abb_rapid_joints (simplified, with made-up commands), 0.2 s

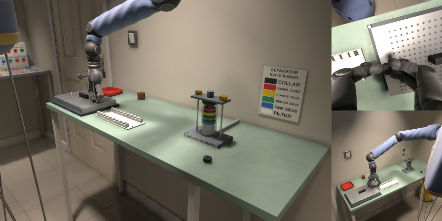R joints 72 34 -99 97 -73 -17 115, 703 -145 894, 0 1 -100, 80 60 0, 13, tips 0 -21 158, 15 11 159, -15 18 160. Torso joints 931. Base. Camera -481 -652 1267, 94 12 -32, 13 -99 0
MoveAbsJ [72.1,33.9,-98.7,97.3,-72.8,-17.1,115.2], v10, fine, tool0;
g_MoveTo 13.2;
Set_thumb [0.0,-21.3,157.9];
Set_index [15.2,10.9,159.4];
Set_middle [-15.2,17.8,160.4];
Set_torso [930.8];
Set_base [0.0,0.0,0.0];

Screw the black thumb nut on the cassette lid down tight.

MoveAbsJ [73.7,33.6,-101.1,97.0,-71.3,-15.5,123.9], v50, fine, tool0;
g_MoveTo 0.0;
Set_thumb [0.0,-9.8,151.9];
Set_index [15.2,6.9,157.0];
Set_middle [-15.2,3.4,153.4];
Set_torso [931.8];
